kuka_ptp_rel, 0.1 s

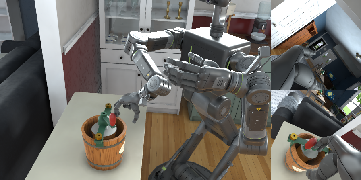R joints 99 -6 -104 74 71 -110 134, 498 19 303, 7 -12 -99, 52 -84 13, 62, tips 15 9 124, 24 85 125, 6 86 125, -10 41 66, -22 39 60. L joints 51 38 13 101 84 -64 72, 504 304 679, 25 -95 16, -96 -27 -11, 96, tips 15 12 123, 21 -106 124, 4 -106 125, -13 -107 122, -28 -104 102. Torso joints 339. Base. Camera 990 786 964, -49 -71 -50, -83 55 4

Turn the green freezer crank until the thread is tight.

R: PTP_REL {A1 -1.21, A2 -0.48, A3 1.48, A4 -4.74, A5 -3.18, A6 0.93, A7 -4.30}
R: GRIP(61.1)
L: PTP_REL {A1 0.27, A2 0.08, A3 -0.10, A4 -0.03, A5 -0.04, A6 -0.05, A7 0.18}
SET_torso({t1 -1.4})
